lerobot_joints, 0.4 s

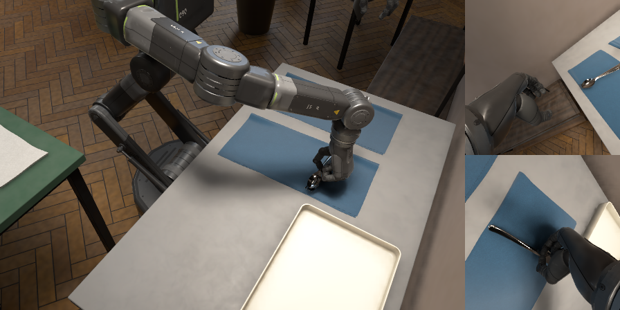R joints 89 16 -109 50 91 -77 44, 567 -166 22, -59 -5 -80, 79 -22 -57, 0, tips 17 38 106, 19 50 107, 7 45 63, -10 43 56, -22 42 51. L joints 60 47 -28 104 53 -98 27, 529 301 244, 0 0 -100, -100 6 0, 39, tips 15 -20 124, 21 -74 125, 4 -74 125, -12 -75 122, -27 -77 109. Torso joints 282. Base. Camera 640 -800 767, -30 58 -75, 88 48 1
{"right_j1.pos": 88.6, "right_j2.pos": 15.6, "right_j3.pos": -108.8, "right_j4.pos": 50.1, "right_j5.pos": 91.5, "right_j6.pos": -77.4, "right_j7.pos": 44.5, "right_grip.pos": 0, "right_thumb_x.pos": 17.4, "right_thumb_y.pos": 37.5, "right_thumb_z.pos": 105.8, "right_index_x.pos": 19.4, "right_index_y.pos": 50.3, "right_index_z.pos": 107.3, "right_middle_x.pos": 6.7, "right_middle_y.pos": 44.9, "right_middle_z.pos": 62.8, "right_ring_x.pos": -10.2, "right_ring_y.pos": 43.5, "right_ring_z.pos": 55.6, "right_little_x.pos": -22.0, "right_little_y.pos": 41.8, "right_little_z.pos": 51.0, "left_j1.pos": 60.2, "left_j2.pos": 47.0, "left_j3.pos": -27.6, "left_j4.pos": 104.3, "left_j5.pos": 53.1, "left_j6.pos": -97.5, "left_j7.pos": 26.9, "left_grip.pos": 41, "left_thumb_x.pos": 15.2, "left_thumb_y.pos": -19.8, "left_thumb_z.pos": 124.2, "left_index_x.pos": 21.0, "left_index_y.pos": -74.0, "left_index_z.pos": 125.3, "left_middle_x.pos": 4.1, "left_middle_y.pos": -74.5, "left_middle_z.pos": 125.3, "left_ring_x.pos": -12.4, "left_ring_y.pos": -74.9, "left_ring_z.pos": 121.7, "left_little_x.pos": -27.3, "left_little_y.pos": -76.5, "left_little_z.pos": 109.1, "t1.pos": 282.2, "forward.pos": 0.0, "left.pos": 0.0, "turn_left.pos": 0.0}

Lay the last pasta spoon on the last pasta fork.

{"right_j1.pos": 88.4, "right_j2.pos": 15.8, "right_j3.pos": -108.7, "right_j4.pos": 50.3, "right_j5.pos": 91.3, "right_j6.pos": -77.0, "right_j7.pos": 44.6, "right_grip.pos": 0, "right_thumb_x.pos": 18.3, "right_thumb_y.pos": 43.4, "right_thumb_z.pos": 102.7, "right_index_x.pos": 20.3, "right_index_y.pos": 45.7, "right_index_z.pos": 104.6, "right_middle_x.pos": 6.7, "right_middle_y.pos": 44.9, "right_middle_z.pos": 62.7, "right_ring_x.pos": -10.4, "right_ring_y.pos": 42.9, "right_ring_z.pos": 55.6, "right_little_x.pos": -21.6, "right_little_y.pos": 41.8, "right_little_z.pos": 51.2, "left_j1.pos": 60.2, "left_j2.pos": 47.0, "left_j3.pos": -27.6, "left_j4.pos": 104.2, "left_j5.pos": 53.1, "left_j6.pos": -97.5, "left_j7.pos": 26.8, "left_grip.pos": 41, "left_thumb_x.pos": 14.5, "left_thumb_y.pos": -19.7, "left_thumb_z.pos": 124.1, "left_index_x.pos": 20.9, "left_index_y.pos": -73.4, "left_index_z.pos": 125.5, "left_middle_x.pos": 4.1, "left_middle_y.pos": -74.4, "left_middle_z.pos": 125.3, "left_ring_x.pos": -12.5, "left_ring_y.pos": -75.0, "left_ring_z.pos": 121.6, "left_little_x.pos": -27.2, "left_little_y.pos": -76.4, "left_little_z.pos": 109.1, "t1.pos": 282.2, "forward.pos": 0.1, "left.pos": 0.1, "turn_left.pos": 0.0}
